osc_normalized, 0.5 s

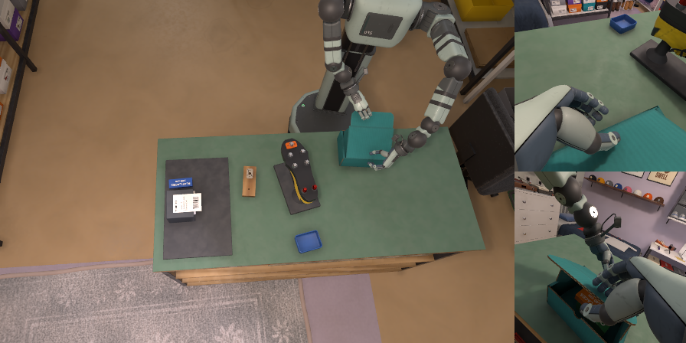R 442 7 196, -4 55 -83, 92 35 18, 29, tips 12 18 104, 18 60 106, 4 60 105, -10 61 102. L 619 60 108, -28 -74 -61, -88 -5 47, 29, tips 12 -19 104, 18 -60 106, 3 -60 105, -10 -61 102. Base. Camera 1338 -398 1492, -39 -1 -92, -14 99 5

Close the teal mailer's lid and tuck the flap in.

[-0.198, 0.179, -0.410, 0.000, -0.002, -0.009, 0.27, 0.000, 0.000, 0.000, 0.000, 0.000, 0.000, -0.006, 0.002, 0.000, -0.006, -0.004, 0.000, -0.038, -0.033, -0.096, 0.005, -0.011, 0.000, 0.27, 0.000, 0.000, 0.000, 0.000, 0.000, 0.000, 0.000, 0.000, 0.000, 0.000, 0.000, 0.000, 0.000, 0.000, 0.000]
